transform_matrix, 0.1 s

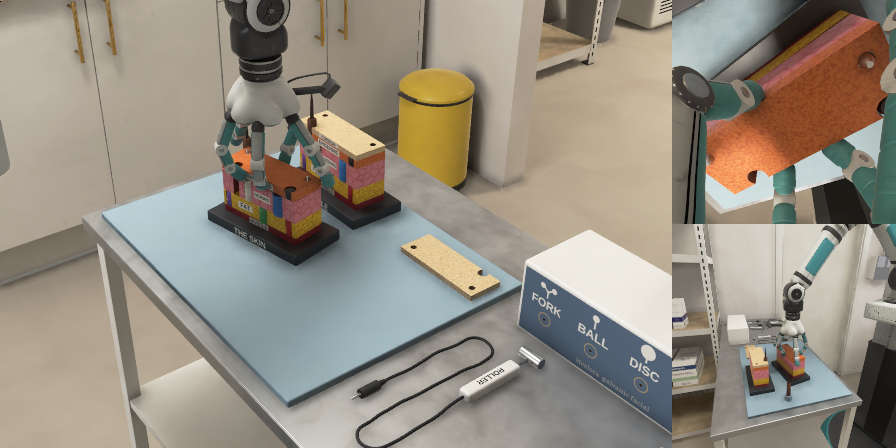R 510 -218 118, 0 -1 -100, -99 14 0, 57, tips 0 -35 146, 94 -31 143, 21 31 146, -22 31 146, -98 -32 141. Base. Camera -431 -963 793, 70 46 -54, 55 -84 0
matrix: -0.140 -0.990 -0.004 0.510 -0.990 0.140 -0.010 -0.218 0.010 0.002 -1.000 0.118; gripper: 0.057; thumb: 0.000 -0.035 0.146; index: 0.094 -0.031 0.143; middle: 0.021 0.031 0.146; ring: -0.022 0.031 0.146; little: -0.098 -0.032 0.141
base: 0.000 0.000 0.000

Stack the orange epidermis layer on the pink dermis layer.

matrix: -0.140 -0.990 -0.004 0.510 -0.990 0.140 -0.010 -0.218 0.011 0.003 -1.000 0.119; gripper: 0.044; thumb: 0.000 -0.033 0.146; index: 0.094 -0.030 0.144; middle: 0.021 0.029 0.146; ring: -0.021 0.029 0.146; little: -0.099 -0.032 0.140
